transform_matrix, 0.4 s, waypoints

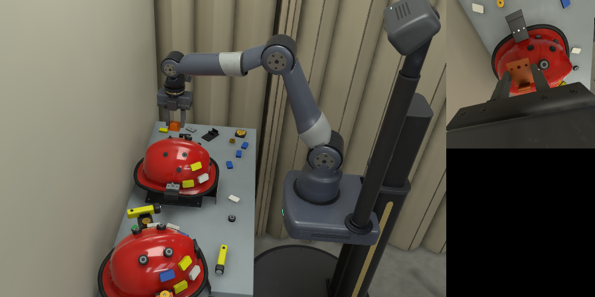R 571 -95 248, 0 0 -100, -100 8 0, 41. Base. Camera 362 1166 1125, 2 -79 -61, -100 -7 5
matrix: -0.076 -0.997 0.003 0.571 -0.997 0.076 0.001 -0.095 -0.001 -0.003 -1.000 0.248; gripper: 0.041
base: 0.000 0.000 0.000

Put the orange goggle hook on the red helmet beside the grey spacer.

matrix: -0.033 -0.999 0.007 0.558 -0.999 0.033 0.002 0.048 -0.003 -0.007 -1.000 0.246; gripper: 0.031
